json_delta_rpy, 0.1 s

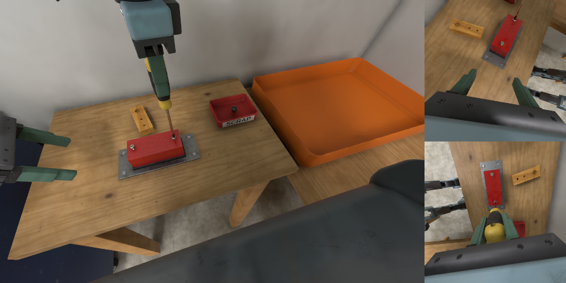R 474 -10 217, 0 4 -100, 99 12 1, 31. L 450 205 108, 15 -55 -82, -96 -26 0, 80. Base. Camera 197 -22 399, 56 -17 -81, -30 -96 0

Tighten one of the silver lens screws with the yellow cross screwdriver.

{"right": {"position": {"x": -0.2, "y": 0.0, "z": -1.0}, "rotation": {"roll": 0.0, "pitch": 0.0, "yaw": -11.4}, "grip": 0.00}}
